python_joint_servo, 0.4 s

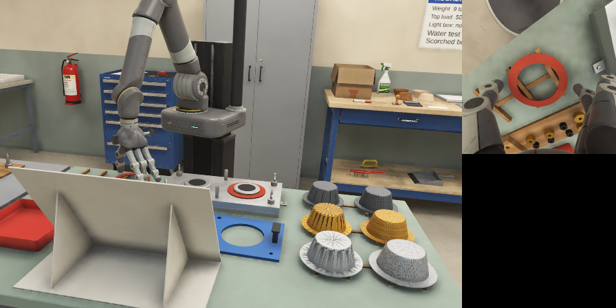R joints 5 21 3 136 -7 26 -81, 425 -8 38, 1 2 -100, 29 96 2, 140, tips 0 -83 176, 30 118 163, 0 81 178, -30 118 163. Torso joints 780. Base. Camera 1376 878 549, -84 -43 -32, -47 88 4
arm.servo_j([0.093, 0.368, 0.061, 2.380, -0.124, 0.449, -1.414])
arm.gripper.move(0.140)
arm.move_thumb(0.000, -0.083, 0.176)
arm.move_index(0.030, 0.118, 0.163)
arm.move_middle(0.000, 0.081, 0.178)
arm.move_ring(-0.030, 0.118, 0.163)
torso.move(0.780)
base.move(0.000, 0.000, 0.000)

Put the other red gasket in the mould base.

arm.servo_j([0.091, 0.399, 0.059, 2.380, -0.118, 0.411, -1.401])
arm.gripper.move(0.141)
arm.move_index(0.030, 0.125, 0.156)
arm.move_ring(-0.030, 0.125, 0.156)
